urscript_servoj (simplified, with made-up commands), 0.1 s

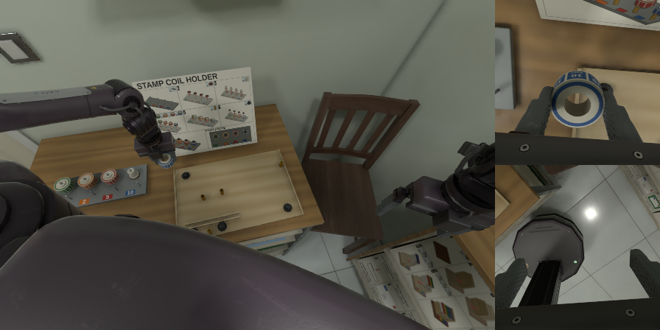R joints -35 129 36 131 -65 19 159, 372 -241 293, 0 0 -100, 0 -100 0, 110. L joints 84 83 -111 101 -61 -9 -38, 389 452 106, 6 4 -100, 57 -82 0, 51. Torso joints 850. Base. Head 22 58. Camera 119 28 726, 49 20 -85, 38 -93 0
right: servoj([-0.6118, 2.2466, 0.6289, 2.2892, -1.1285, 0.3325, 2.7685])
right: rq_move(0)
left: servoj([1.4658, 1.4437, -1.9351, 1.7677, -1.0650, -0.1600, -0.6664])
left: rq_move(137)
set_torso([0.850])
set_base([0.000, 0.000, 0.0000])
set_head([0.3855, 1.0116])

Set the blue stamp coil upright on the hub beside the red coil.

right: servoj([-0.6132, 2.2483, 0.6292, 2.2874, -1.1281, 0.3326, 2.7683])
left: servoj([1.4476, 1.5553, -1.9256, 1.7301, -1.0415, -0.1327, -0.8113])
left: rq_move(160)
set_base([0.000, 0.000, -0.0001])
